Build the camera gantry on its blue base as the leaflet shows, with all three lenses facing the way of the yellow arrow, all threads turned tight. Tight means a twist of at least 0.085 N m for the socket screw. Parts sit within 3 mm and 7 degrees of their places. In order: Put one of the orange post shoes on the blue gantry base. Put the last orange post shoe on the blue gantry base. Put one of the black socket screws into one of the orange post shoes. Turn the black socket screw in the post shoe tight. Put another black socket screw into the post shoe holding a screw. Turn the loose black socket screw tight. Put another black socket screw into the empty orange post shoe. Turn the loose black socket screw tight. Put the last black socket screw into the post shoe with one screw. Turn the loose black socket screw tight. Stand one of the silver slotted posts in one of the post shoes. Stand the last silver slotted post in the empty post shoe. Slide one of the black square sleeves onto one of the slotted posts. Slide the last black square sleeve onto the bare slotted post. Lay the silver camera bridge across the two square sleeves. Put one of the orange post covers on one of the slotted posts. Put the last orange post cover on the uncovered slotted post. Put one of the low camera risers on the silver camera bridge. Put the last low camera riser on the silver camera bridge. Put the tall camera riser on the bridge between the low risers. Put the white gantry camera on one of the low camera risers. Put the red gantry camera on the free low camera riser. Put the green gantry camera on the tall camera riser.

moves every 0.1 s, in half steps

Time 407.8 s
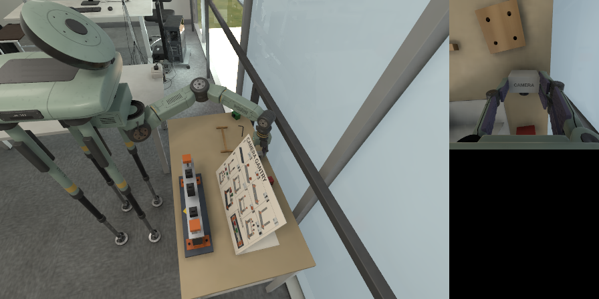C549 R555725438500600500599500515053e475655481

hold
R500488500
R500464500500502500500
R496430501500506500500
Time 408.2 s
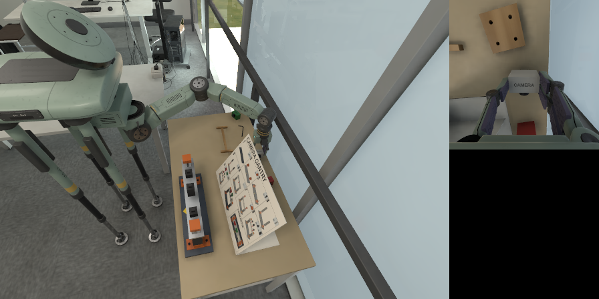C549 R555720438500600500599500513053e475654481

R488400504500512500500
R476384507500518500500
R459382511501522502500e470454516
R442392514501522502500e463472531
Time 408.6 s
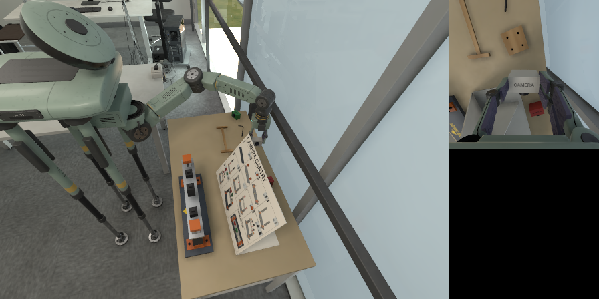C549 R548695440501600500600499499053e469643482

R425404516501524502500e451470542
R408416515501526502500
R396432512500528503500
R389448502500528503500
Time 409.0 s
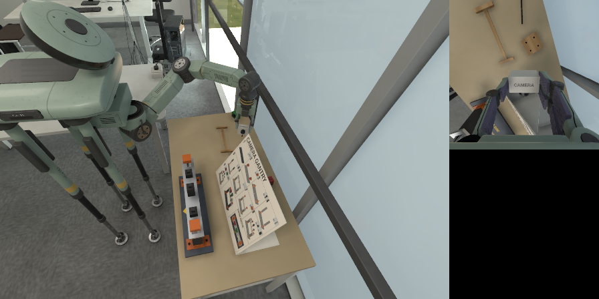C549 R527678443501600500598499480053e456635492

R384460488500528503500e449502546
R388468466500530503500e470516533
R400474441500532503500e488504511
R411476418501532504500
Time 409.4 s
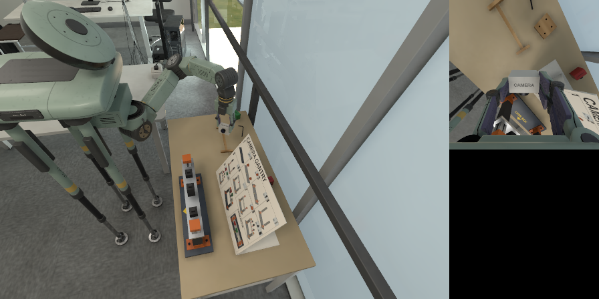C549 R504671433501600501591499458053e447635499

R418478404500532503500
R423478400500532503500
R424478399500532503500e533480457
R423478397498532501500e556502451
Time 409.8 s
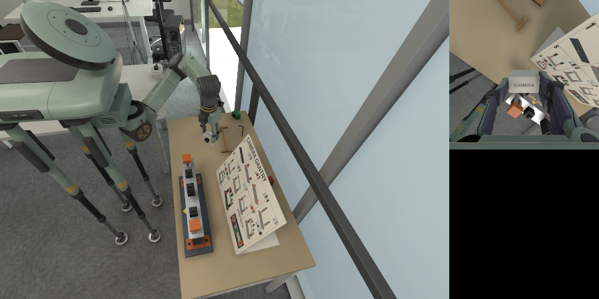C549 R488666411501600501578500437053e452630491

R424478399498532501500e560502443
R424478402500530503500e552488432
R423476400500530503500e559494420
R428478397498530501500e553490409
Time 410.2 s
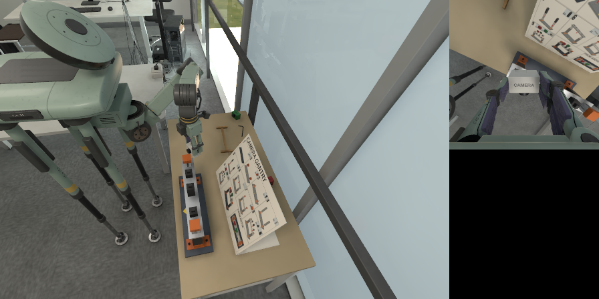C549 R471661389500600501561500421053e464628477

R438478390498530501500e558496391
R458482388498528501500e551500381
R485488381498528501500e539494378
R512494377498526501500e524494381
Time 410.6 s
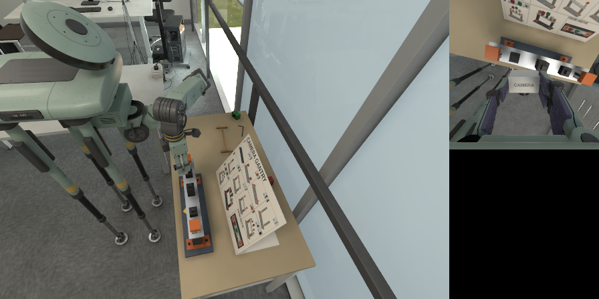C549 R465657364500600501543501410053e475627451

R532504378497526500500e517502385
R544520381497524500500e516514394
R549540392497520500500e516526408
R545556415496518498500
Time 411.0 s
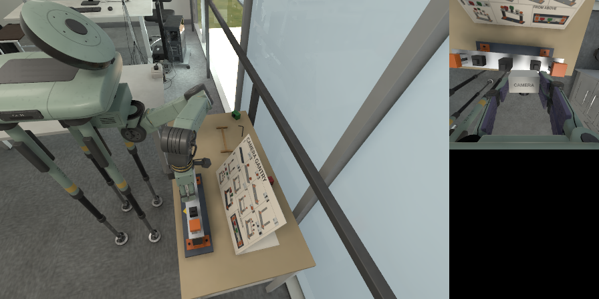C549 R475663340499600501527501404053e479629427

R533566445496516498500
R517556476499510498500
R507528493
hold
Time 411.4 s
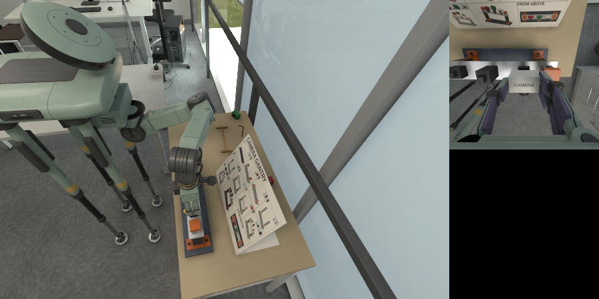C549 R478672335500600501521501402053e481635422

R501500502
hold
hold
R500504500498500501500
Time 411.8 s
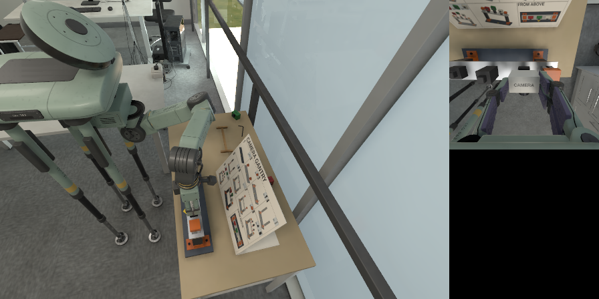C549 R478673335500600500521500402053e481635422

R498506501
R498508501
R500508500
R500510500
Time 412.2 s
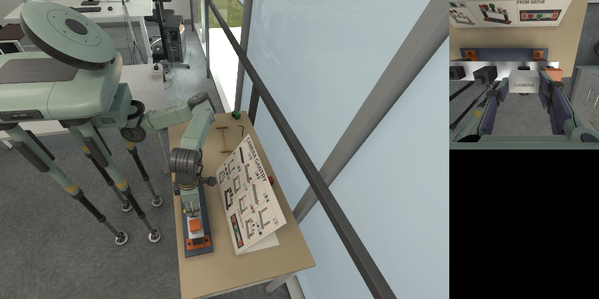C549 R478675335500600500521500402053e482636423

R500510500
R500508500
R500508500
R500510500
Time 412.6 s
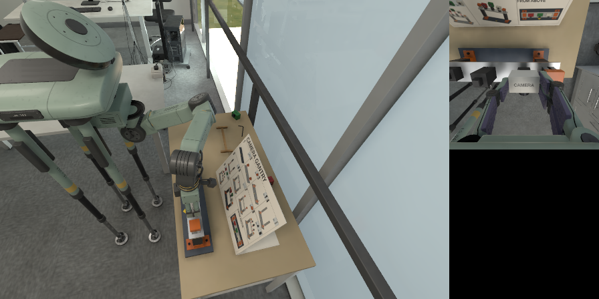C549 R478677335500600500521500402053e482636423

R500510500
R500508500
R500506500
R500500500
R500496500
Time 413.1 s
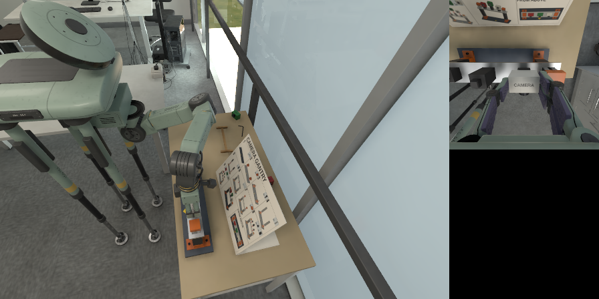C549 R478678335500600500521500402053e483637423

hold
R500498500
hold
hold
R500498500500500500510
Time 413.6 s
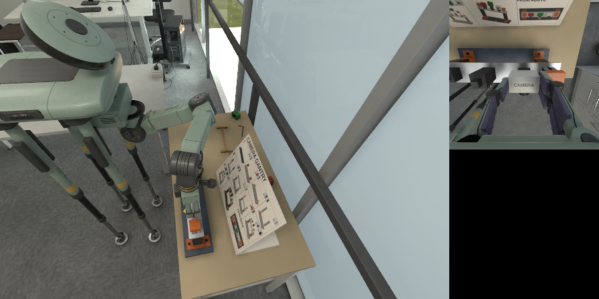C549 R478677335500600500521500402053e483637423

R500498500500500500509
hold
hold
R500498500
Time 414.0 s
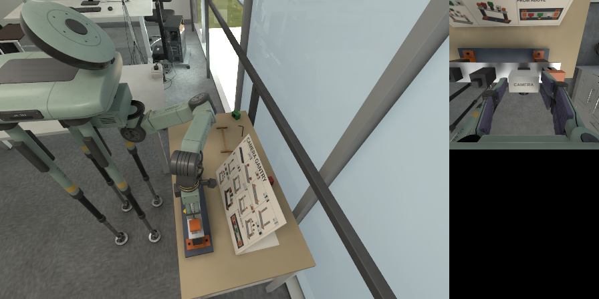C549 R478677335500600500521500402063e482637423

R500480500499498498500
R502456499499496498500
R521430495497490500500
R549414490494482499504
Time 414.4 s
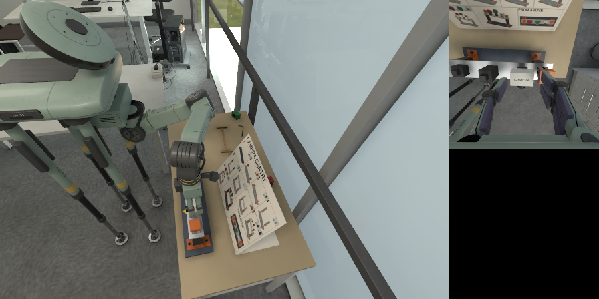C549 R481666334500600498526498404063e480633422

R580428493492474499500
R607452499489470498500
R619476517489468498500
R615492539489466498500
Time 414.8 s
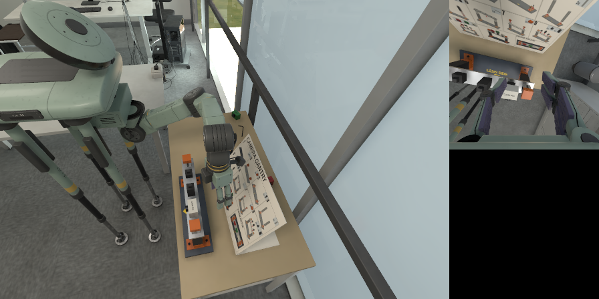C549 R504656337502600491547491412066e478630422

R607498559486466498500
R603500574484462499500
R596502577484462501500e513518567
R597502579485462503500e511520561
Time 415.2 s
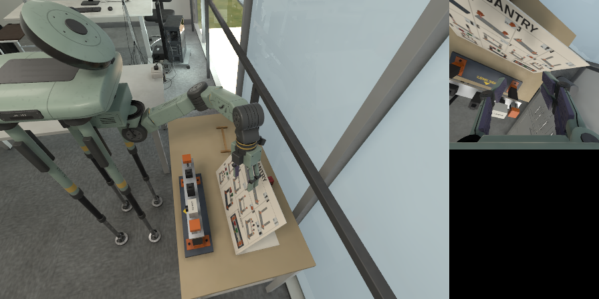C549 R525656353506598480570482431066e481632435

R594502576485462503500e507518551
R592500575485460503500
R594500578483460504500
R595500580483462507500
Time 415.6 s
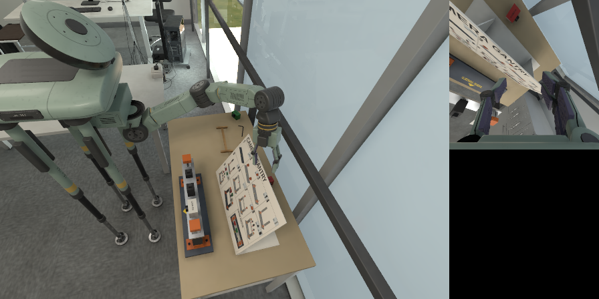C549 R546656370509595471587478457066e482636445

R586506584481462508500
R570514593483462507500
R549534595484462509500
R530560591482464510500
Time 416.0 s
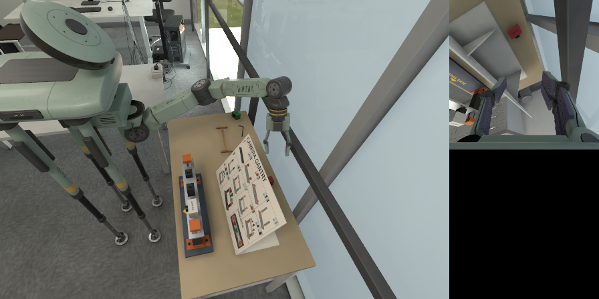C549 R559662390513591461597481486066e482641455

R516586575482466510500
R506604557482468510500
R500614539484470511500
R499622530485470513500
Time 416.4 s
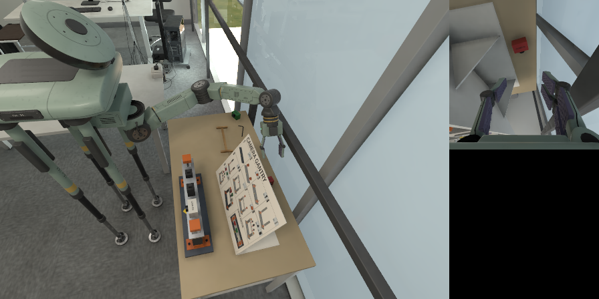C549 R560685402516587453599489512066e478655476

R499620520485474513500e485578552
R499622513485476510500e487580541
R499606506489482508500e489566530
R498588504491486509500e492554520
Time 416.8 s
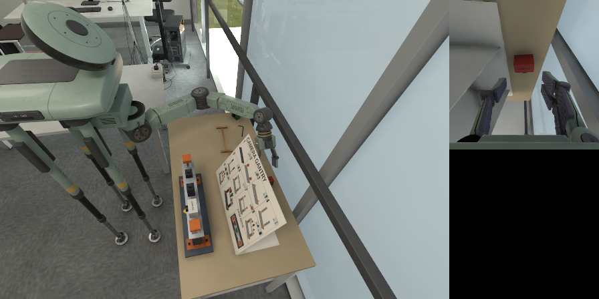C549 R560709404518583447596498529067e475671485

R498550501495492503500
R498522501498496501500
hold
hold
